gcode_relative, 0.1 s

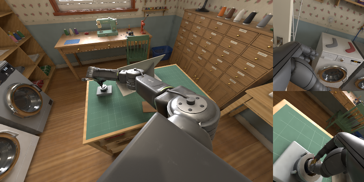R 679 -251 89, -8 4 -100, 75 -66 -8, 3, tips 13 29 105, 13 51 106, 6 37 54, -8 35 48, -18 35 44. L 387 464 473, 81 -18 -56, -18 -98 6, 81, tips 13 10 103, 18 -89 104, 3 -89 105, -11 -90 102, -24 -88 86. Base. Head -47 50. Camera 105 -56 637, 44 -48 -76, -73 -68 0

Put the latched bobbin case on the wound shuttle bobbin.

T1 G91 G1 X-0.1 Y0.1 Z-0.7 A-0.5 B-0.5 C0.0 S0.0
T2 G91 G1 X0.3 Y0.4 Z-0.2
